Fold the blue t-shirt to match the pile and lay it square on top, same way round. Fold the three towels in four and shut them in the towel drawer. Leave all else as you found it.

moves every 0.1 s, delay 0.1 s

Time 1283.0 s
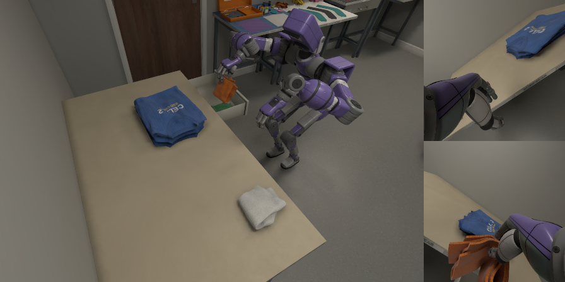C547 R519682536467593482418463456006t516539623i520560626m504559625r487555622e541668629 L564691460500600500588500548042t515482624i521425626m504424625r487424622e653672461

B493463500
B494465500
B494467500
B495468500
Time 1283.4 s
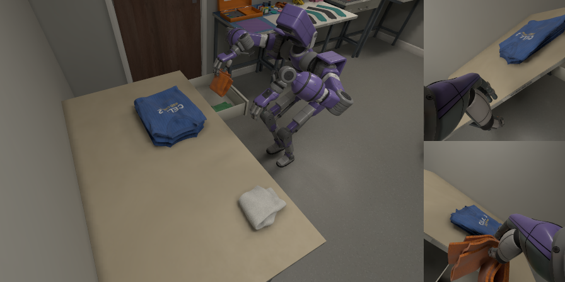C547 R514682551467593482418463456006t516539623i520560626m504559625r487555622e536668644 L559691475500600500588500548042t515482624i521425626m504424625r487424622e649672476

B495470500
B495471500
B495473500
B495474500
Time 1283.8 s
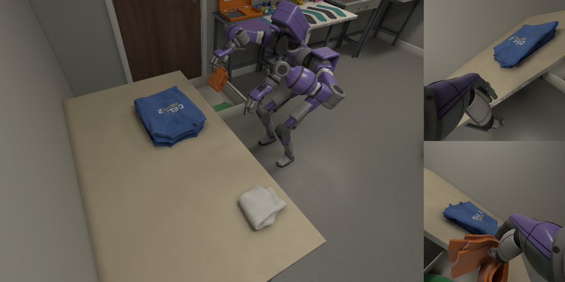C547 R509682565467593482418463456006t516539623i520560626m504559625r487555622e532668656 L554691489500600500588500548042t515482624i521425626m504424625r487424622e644672488

B496477500
B497480500
B497482500
B497483500
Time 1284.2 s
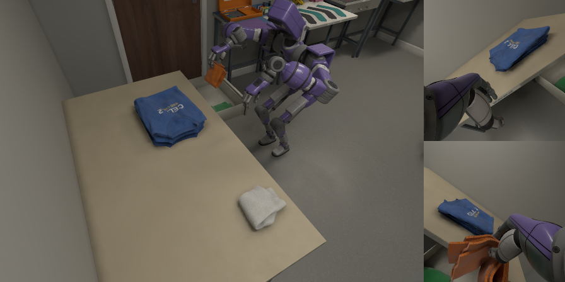C547 R506682574467593482418463456006t516539623i520560626m504559625r487555622e529668666 L551691498500600500588500548042t515482624i521425626m504424625r487424622e641672497

B497485500
B498488500
B498491500
B499494500
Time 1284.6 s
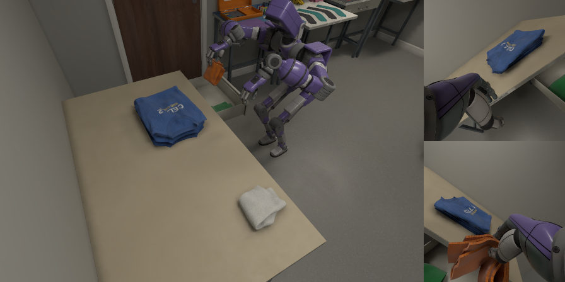C547 R504682580467593482418463456006t516539623i520560626m504559625r487555622e527668672 L549691504500600500588500548042t515482624i521425626m504424625r487424622e639672503

B499496500
hold
hold
hold
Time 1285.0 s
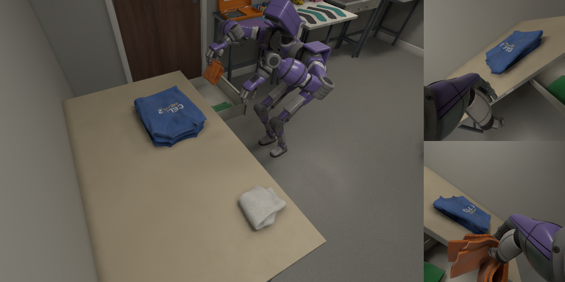C547 R503682582467593482418463456006t516539623i520560626m504559625r487555622e526668673 L549691506500600500588500548042t515482624i521425626m504424625r487424622e639672505

hold
hold
hold
hold
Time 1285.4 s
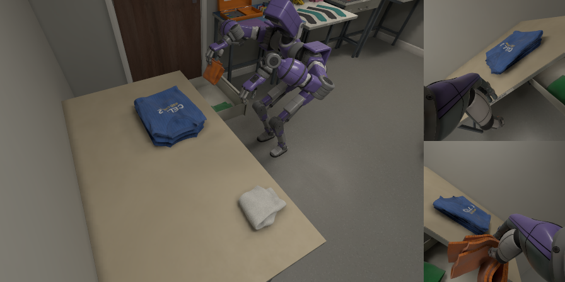C547 R503682582467593482418463456006t516539623i520560626m504559625r487555622e526668673 L549691506500600500588500548042t515482624i521425626m504424625r487424622e639672505

hold
hold
hold
hold
